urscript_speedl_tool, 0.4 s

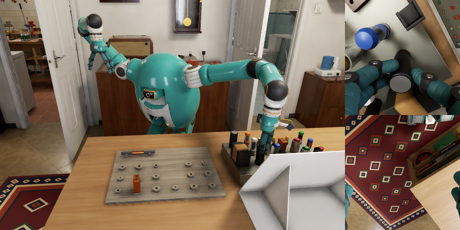R -381 296 1234, 0 100 0, 89 0 -46, 126, tips 0 -75 146, 12 74 147, -12 74 147. L 344 484 761, -1 100 6, -54 4 -84, 19, tips 0 19 144, 12 -13 144, -12 -22 147. Base. Camera 610, 0 41 91, 100 0 0

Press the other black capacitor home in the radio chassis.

speedl(in_tool([0.000, 0.000, 0.000, 0.00, 0.00, 0.00]), a=5) # right
rq_move(0) # right
set_thumb([0.000, 0.000, 0.000]) # right
set_index([0.000, 0.000, 0.000]) # right
set_middle([0.000, 0.000, 0.000]) # right
speedl(in_tool([-0.003, 0.000, -0.026, 0.00, 0.00, 0.00]), a=5) # left
rq_move(247) # left
set_thumb([0.000, 0.000, 0.000]) # left
set_index([0.000, 0.000, 0.000]) # left
set_middle([0.000, 0.000, 0.000]) # left
set_base([0.000, 0.000, 0.000])
